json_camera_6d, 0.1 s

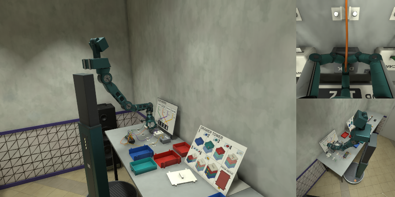R 37 320 2090, 15 95 26, 13 -28 95, 6, tips 0 -12 135, 11 7 135, -7 4 133. Base. Camera 825, -6 -97 -23
{"arm": {"position": [0.037, 0.320, 2.090], "rotation": [-0.981, 0.108, 0.164, 0.129, -0.277, 0.952], "gripper": 0.006, "thumb": [0.000, -0.012, 0.135], "index": [0.011, 0.007, 0.135], "middle": [-0.007, 0.004, 0.133]}, "base": [0.000, 0.000, 0.000]}

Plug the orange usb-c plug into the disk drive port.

{"arm": {"position": [0.037, 0.321, 2.090], "rotation": [-0.980, 0.109, 0.164, 0.128, -0.277, 0.952], "gripper": 0.000, "thumb": [0.000, -0.008, 0.132], "index": [0.005, 0.003, 0.131], "middle": [-0.003, 0.001, 0.130]}, "base": [0.000, 0.000, 0.000]}
